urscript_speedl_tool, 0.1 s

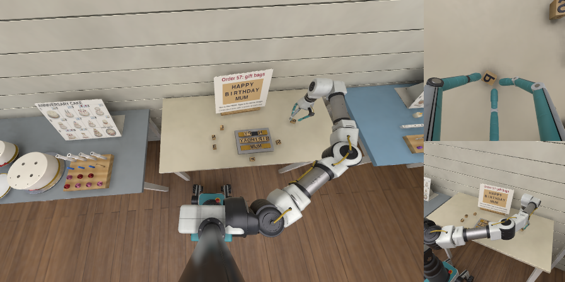R 546 875 503, 6 100 -3, -90 7 43, 33, tips 0 -38 199, 13 10 199, -13 7 199. Base. Camera 921, -1 93 36, 100 1 0

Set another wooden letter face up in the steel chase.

speedl(in_tool([-0.005, 0.011, 0.061, 0.00, 0.00, 0.00]), a=5)
rq_move(205)
set_thumb([0.000, 0.000, 0.000])
set_index([0.000, 0.000, 0.000])
set_middle([0.000, 0.000, 0.000])
set_base([0.000, 0.000, 0.00])
